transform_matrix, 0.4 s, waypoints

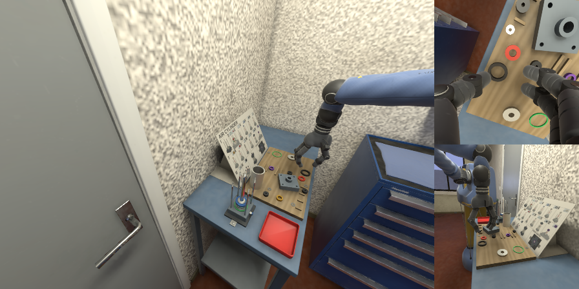R 822 -311 106, 0 2 -100, -3 100 2, 48, tips 0 -36 177, 15 34 178, -15 35 178. Base. Camera 144 12 618, 81 17 -56, 20 -98 -1
matrix: -0.999 -0.034 -0.002 0.822 -0.034 0.999 0.019 -0.311 0.002 0.019 -1.000 0.106; gripper: 0.048; thumb: 0.000 -0.036 0.177; index: 0.015 0.034 0.178; middle: -0.015 0.035 0.178
base: 0.000 0.000 0.000

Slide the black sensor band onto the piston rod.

matrix: -0.998 0.055 0.006 0.841 0.055 0.998 0.018 -0.333 -0.005 0.018 -1.000 0.086; index: 0.015 0.035 0.178
